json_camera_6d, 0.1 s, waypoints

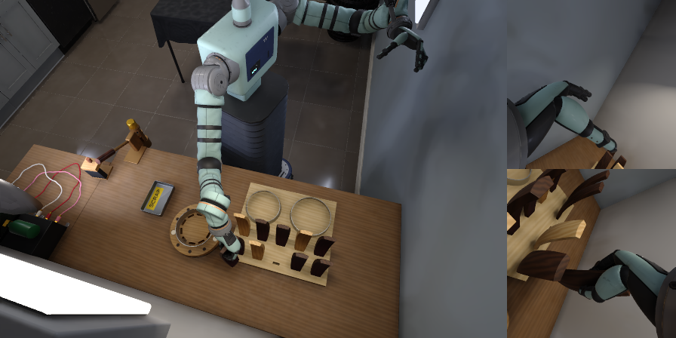R -86 258 838, -34 59 73, 75 64 -18, 8, tips 13 25 104, 17 46 105, 3 46 105. L 389 -290 716, -58 80 -16, -76 -45 47, 81, tips 13 10 103, 18 -89 104, 3 -89 105. Base. Camera 1115, -5 -48 -88
{"right": {"position": [-0.086, 0.258, 0.838], "rotation": [0.574, -0.488, 0.658, 0.747, 0.641, -0.176], "gripper": 0.008, "thumb": [0.013, 0.025, 0.104], "index": [0.017, 0.046, 0.105], "middle": [0.003, 0.046, 0.105]}, "left": {"position": [0.389, -0.290, 0.716], "rotation": [-0.305, -0.387, -0.870, -0.758, -0.454, 0.468], "gripper": 0.081, "thumb": [0.013, 0.010, 0.103], "index": [0.018, -0.089, 0.104], "middle": [0.003, -0.089, 0.105]}, "base": [0.000, 0.000, 0.000]}

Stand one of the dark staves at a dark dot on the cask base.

{"right": {"position": [-0.147, 0.238, 0.847], "rotation": [0.130, -0.641, 0.756, 0.972, 0.234, 0.031], "gripper": 0.000, "thumb": [0.014, 0.039, 0.100], "index": [0.017, 0.038, 0.102], "middle": [0.004, 0.041, 0.103]}, "left": {"position": [0.389, -0.290, 0.717], "rotation": [-0.311, -0.382, -0.870, -0.760, -0.451, 0.469], "gripper": 0.081, "thumb": [0.013, 0.010, 0.103], "index": [0.018, -0.089, 0.104], "middle": [0.003, -0.089, 0.105]}, "base": [0.000, 0.000, 0.001]}
